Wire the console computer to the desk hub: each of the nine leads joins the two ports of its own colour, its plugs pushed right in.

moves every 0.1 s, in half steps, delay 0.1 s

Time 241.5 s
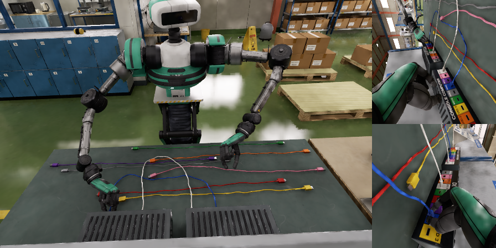C536 R416687361500568427600499499003t517534624i516559626m507545562r490543556l478542551e383621471 L541659393500564423600501501009t515470624i515436625m507457574r490460566l478461560e607580483

R497498487500496506500e506490485
R500498487498498504500
hold
hold
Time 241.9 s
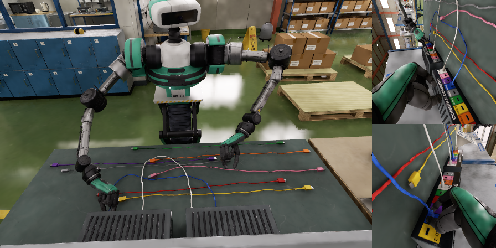C536 R416687361500569427600502503003t517534624i516559626m507545562r490543556l478542551e383620469 L541659393500564423600501501009t515470624i515436625m507457574r490460566l478461560e607580483

R499496490
hold
hold
hold
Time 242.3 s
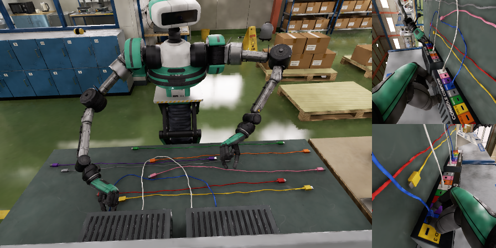C536 R416687361500569427600502503003t517534624i516559626m507545562r490543556l478542551e383620469 L541659393500564423600501501009t515470624i515436625m507457574r490460566l478461560e607580483

R498498486498498504500i507463479
R497498484498494507500
R499498483498494507500t501535482
R497498481500496506500
R498498478498496507500
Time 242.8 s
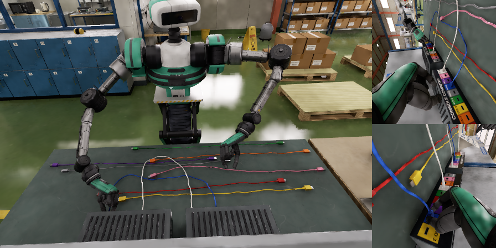C536 R416687360501569427600506506003t518534624i516559626m507545562r490543556l478542551e384619468 L541659393500564423600501501009t515470624i515436625m507457574r490460566l478461560e607580483

R498496478498496507500t502535483
R498496478497496505500
R496498477498496504500
hold
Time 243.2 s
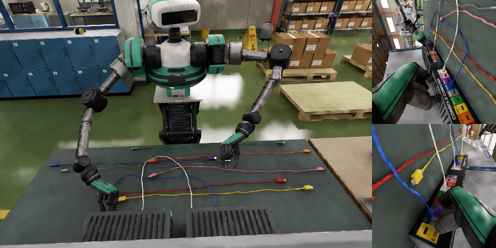C536 R416687360501569427599510510003t519534624i516559626m507545562r490543556l478542551e385619466 L541659394500564423600501501009t515470624i515436625m507457574r490460566l478461560e607580483

R498498478
hold
hold
hold
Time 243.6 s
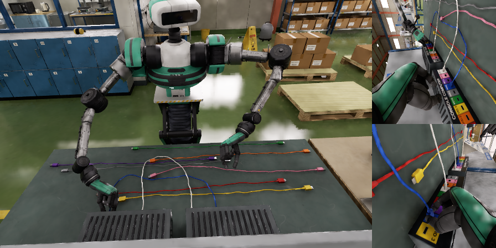C536 R416687360501569428599511512003t521534624i516559626m507545562r490543556l478542551e386618465 L541659393500564423600501501009t515470624i515436625m507457574r490460566l478461560e607580483

R498496478497500503500t500536482i508462478
hold
R496496477497500505500
R496498480498498504500
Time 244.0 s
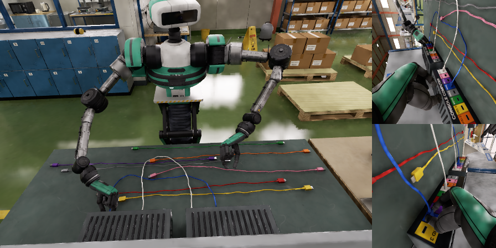C536 R416686358501569428598513513002t522535624i516559626m507545562r490543556l478542551e387618464 L541659393500564423600501501009t515470624i515436625m507457574r490460566l478461560e607580483

R495496481498498504500
R495498481
R496498480497500503500
hold
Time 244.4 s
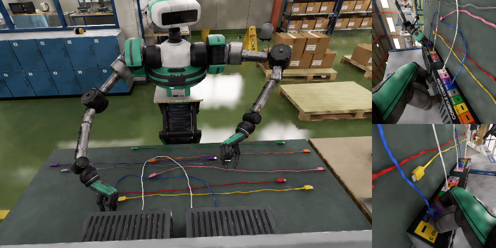C536 R416686358501569428598515515002t523535623i516559626m507545562r490543556l478542551e387618464 L541659393500564423600501501009t515470624i515436625m507457574r490460566l478461560e607580483

hold
hold
R498500491t498518493i504478492 Lt500506500i500495500
R500500500t500499500i500499500
R500502500i500501500
